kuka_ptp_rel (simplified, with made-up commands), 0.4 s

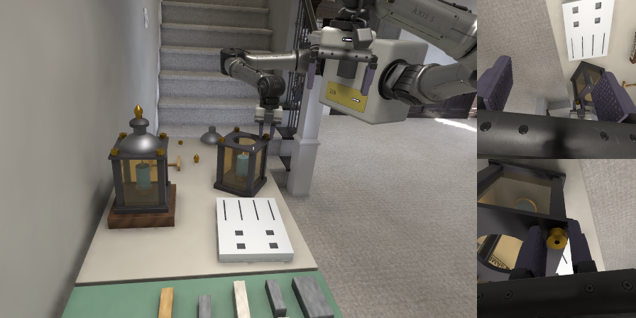R joints 86 26 -96 122 83 -85 -145, 384 -47 204, 0 0 -100, -88 47 0, 28. L joints 121 58 -97 92 107 -109 86, 498 383 483, 0 0 -100, 77 -64 0, 94. Torso joints 395. Base. Camera 950 861 603, -41 -81 -43, -90 42 7

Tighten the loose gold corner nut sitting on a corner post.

R: PTP_REL {A1 0.27, A2 -0.07, A3 -0.27, A4 -0.22, A5 0.22, A6 0.16, A7 -13.27}
R: GRIP(16.0)
L: PTP_REL {A1 0.00, A2 -0.05, A3 0.00, A4 -0.09, A5 -0.02, A6 0.01, A7 -0.04}
